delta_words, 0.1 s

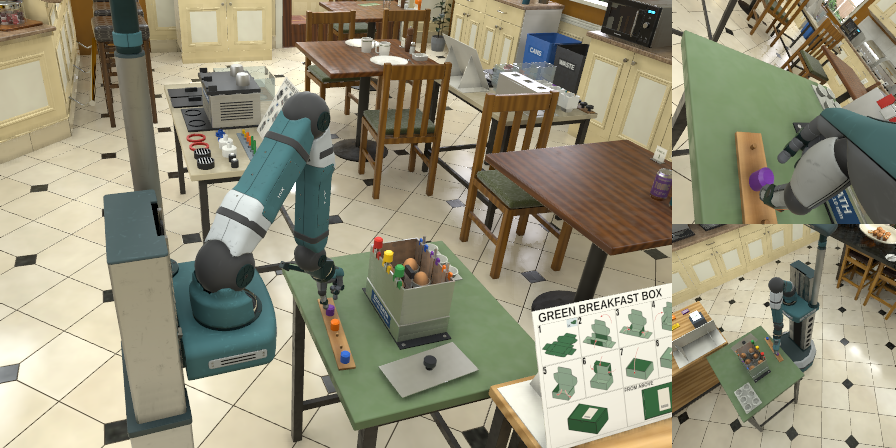R 32 978 1257, 5 100 -2, 53 0 85, 19, tips 15 23 124, 15 71 126, 6 43 74. Base. Camera 1033, 2 51 86, 100 -5 0

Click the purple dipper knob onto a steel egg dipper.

R right 1 down 18 tipaway 0t500499500i500500500m500500500 B500500500
